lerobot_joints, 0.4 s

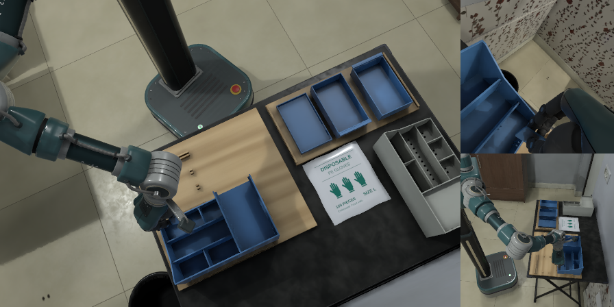R joints 67 66 -100 90 60 -75 140, 463 -419 94, 8 22 -97, -23 -95 -23, 0, tips 15 40 124, 24 53 125, 6 53 125, -10 42 56, -22 42 51. Torso joints 783. Base. Camera 722 -353 1004, -27 15 -95, 73 67 -10
{"j1.pos": 66.5, "j2.pos": 65.5, "j3.pos": -99.8, "j4.pos": 89.8, "j5.pos": 59.8, "j6.pos": -75.3, "j7.pos": 140.2, "grip.pos": 0, "thumb_x.pos": 15.1, "thumb_y.pos": 39.5, "thumb_z.pos": 123.5, "index_x.pos": 23.9, "index_y.pos": 53.0, "index_z.pos": 125.2, "middle_x.pos": 6.2, "middle_y.pos": 53.1, "middle_z.pos": 124.6, "ring_x.pos": -10.5, "ring_y.pos": 42.4, "ring_z.pos": 55.7, "little_x.pos": -22.2, "little_y.pos": 42.1, "little_z.pos": 50.5, "t1.pos": 783.1, "forward.pos": 0.0, "left.pos": 0.0, "turn_left.pos": 0.0}

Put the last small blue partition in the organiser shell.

{"j1.pos": 66.6, "j2.pos": 61.9, "j3.pos": -97.6, "j4.pos": 81.6, "j5.pos": 66.2, "j6.pos": -76.6, "j7.pos": 141.1, "grip.pos": 0, "thumb_x.pos": 16.1, "thumb_y.pos": 50.2, "thumb_z.pos": 119.1, "index_x.pos": 22.8, "index_y.pos": 47.6, "index_z.pos": 122.9, "middle_x.pos": 5.7, "middle_y.pos": 47.4, "middle_z.pos": 121.9, "ring_x.pos": -10.7, "ring_y.pos": 42.6, "ring_z.pos": 55.6, "little_x.pos": -21.5, "little_y.pos": 41.3, "little_z.pos": 50.9, "t1.pos": 784.0, "forward.pos": -0.1, "left.pos": -0.1, "turn_left.pos": 0.0}
